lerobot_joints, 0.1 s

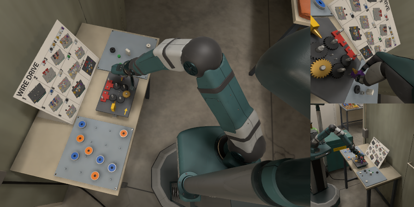R joints -48 42 104 -6 -31, 470 447 959, 31 -12 -94, 31 95 -2, 2, tips 15 35 125, 16 61 125, 7 44 69. Torso joints 728. Base. Camera -61 329 1827, 39 -5 -92, -2 -100 5
{"j1.pos": -47.9, "j2.pos": 42.4, "j3.pos": 103.8, "j4.pos": -6.2, "j5.pos": -30.8, "grip.pos": 2, "thumb_x.pos": 15.5, "thumb_y.pos": 35.5, "thumb_z.pos": 125.0, "index_x.pos": 15.7, "index_y.pos": 60.7, "index_z.pos": 125.4, "middle_x.pos": 6.5, "middle_y.pos": 44.2, "middle_z.pos": 69.1, "t1.pos": 728.3, "forward.pos": 0.0, "left.pos": 0.0, "turn_left.pos": 0.0}

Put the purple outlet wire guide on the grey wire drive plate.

{"j1.pos": -47.9, "j2.pos": 42.7, "j3.pos": 103.8, "j4.pos": -6.5, "j5.pos": -30.8, "grip.pos": 0, "thumb_x.pos": 15.9, "thumb_y.pos": 41.0, "thumb_z.pos": 123.2, "index_x.pos": 16.4, "index_y.pos": 55.4, "index_z.pos": 123.9, "middle_x.pos": 6.5, "middle_y.pos": 44.2, "middle_z.pos": 68.5, "t1.pos": 728.3, "forward.pos": -0.2, "left.pos": 0.0, "turn_left.pos": 0.0}
